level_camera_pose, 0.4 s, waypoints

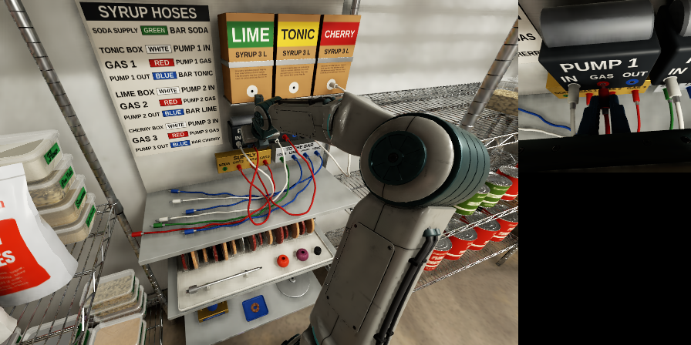R -21 335 674, -24 70 67, 94 -1 34, 13. Base. Head -23 34. Camera 531, 0 56 83, 100 0 0
R495584419476570567594499534013 B500500500 E500500

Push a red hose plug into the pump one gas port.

R493584422476570567594499534000
